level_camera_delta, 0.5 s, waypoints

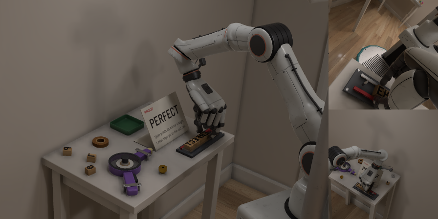R 206 952 1682, -6 100 -2, 77 3 -64, 16, tips 21 40 176, 21 92 178, 9 64 89, -15 61 79, -31 60 72. Camera 993, 3 46 89, 100 -6 0

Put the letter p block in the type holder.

R470420492512480506515t501490500i500511500m499497515r500497512l500497508
